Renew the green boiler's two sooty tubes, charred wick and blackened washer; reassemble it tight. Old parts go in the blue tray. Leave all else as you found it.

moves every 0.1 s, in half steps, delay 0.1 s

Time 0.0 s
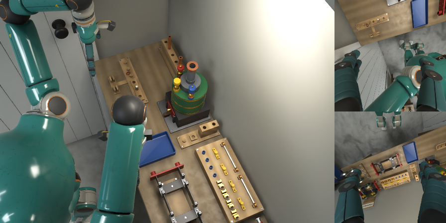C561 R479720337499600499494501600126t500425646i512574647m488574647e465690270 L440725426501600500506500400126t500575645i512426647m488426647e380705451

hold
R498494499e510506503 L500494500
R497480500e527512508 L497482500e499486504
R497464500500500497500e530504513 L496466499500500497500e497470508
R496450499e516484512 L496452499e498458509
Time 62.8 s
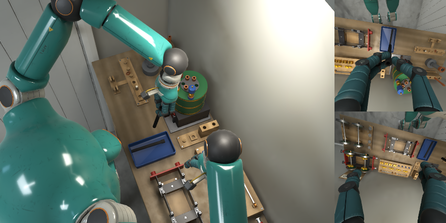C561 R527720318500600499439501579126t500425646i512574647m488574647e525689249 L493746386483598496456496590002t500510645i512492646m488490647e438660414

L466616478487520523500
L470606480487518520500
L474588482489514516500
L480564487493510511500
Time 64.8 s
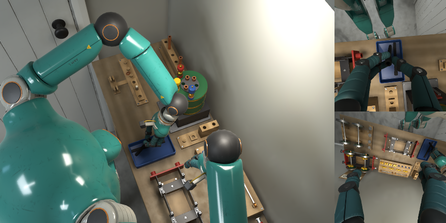C561 R526720317500600499439501579126t500425646i512574647m488574647e525689249 L484788380460591489475500597002t500510645i512492646m488490647e460687418

L541532511495500519500t500501500i500498500m500500499
L543538513495500519500i500498501m500500499
L539544511496500518500i500498500
L533546510498502514500i500498501
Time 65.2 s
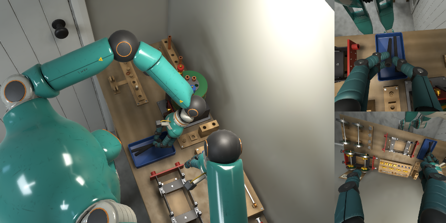C561 R527720318500600499439501579126t500425646i512574647m488574647e525689249 L492795382449585486474500597005t500512645i512491646m488488647e467703415

L526548508m500502500
L519546505500500503500
L514538505500500500500i500499500
L508530504m500503499
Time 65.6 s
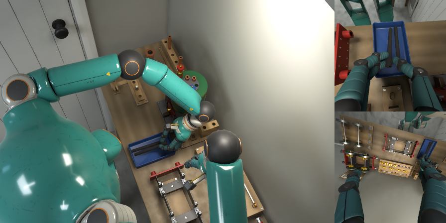C561 R527720317500600499439501579126t500425646i512574647m488574647e525689249 L499806384442580485475500597007t500512646i512489647m488488647e471718410

L504516502t500499500
Lt500503500i500496500m500498499
Lt500508500i500491500m500493499
L500500500t500509499i500491499m500491499
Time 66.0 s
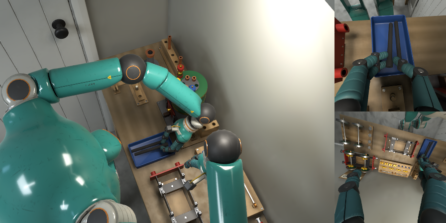C561 R527720317500600499439501579126t500425646i512574647m488574647e525689249 L499809384443581485475500597010t500514646i512486647m488488647e472722409

Lt500505500i500495500
Lt500501500i500499500m500497500
Lm500500501
Li500501500
